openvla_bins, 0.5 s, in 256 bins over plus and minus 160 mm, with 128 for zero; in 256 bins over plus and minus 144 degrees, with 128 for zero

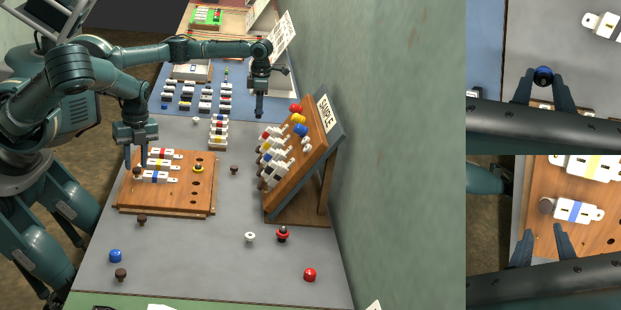R -259 23 1443, -7 88 46, 91 -13 40, 32. L 90 -159 1850, -2 88 47, -1 47 -88, 29. Base. Camera 1595, 8 -88 -46

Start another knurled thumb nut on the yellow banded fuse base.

134 170 49 132 84 105 92 92 157 51 128 128 128 0 128 128 128
